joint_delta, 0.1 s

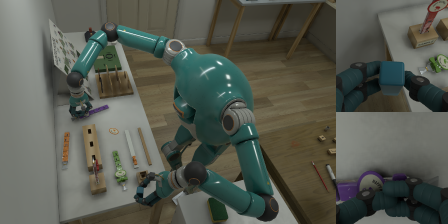R joints 108 72 -97 90 -80 68 -144, 551 -295 15, 0 0 -100, 100 5 0, 0, tips 0 -4 126, 12 -1 127, -12 0 126. L joints 37 73 9 126 -103 74 -78, 510 279 172, 59 -37 -72, -54 -84 0, 18, tips 0 17 145, 12 -17 146, -12 -17 146. Torso joints 407. Base. Camera 714 620 1040, -42 -53 -74, -85 51 11

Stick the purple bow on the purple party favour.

R491494495495498494498500t500512492i500490495m500491496 L506501497498501501501485t500473486i500522491m500524490 T499 B500500500
